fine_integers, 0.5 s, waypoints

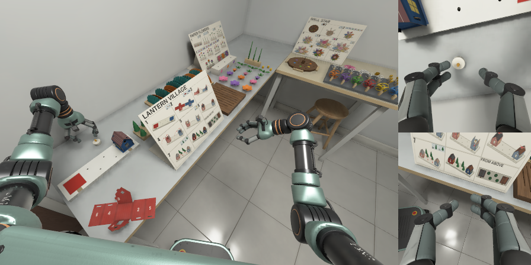R 602 -121 110, 21 76 -62, 98 -16 13, 22, tips 0 -20 145, 12 19 147, -12 19 146. L 516 603 81, 0 0 -100, -72 69 0, 52, tips 0 36 145, 12 -34 147, -12 -34 147. Base. Camera 135 11 657, 63 8 -77, 13 -99 0
60156,-12102,10995,-18230,-16586,-10127,2168,0,-2006,14549,1152,1862,14653,-1152,1881,14639,51641,60339,8128,12320,-28892,54,5244,0,3562,14525,1152,-3392,14654,-1151,-3391,14685,0,0,0

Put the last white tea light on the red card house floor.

59817,-12071,11217,-18231,-16600,-10154,2177,0,-1985,14585,1151,1810,14622,-1152,1854,14657,51344,60367,8324,12334,-28932,97,5277,0,3537,14566,1151,-3401,14706,-1151,-3463,14699,930,-99,-61
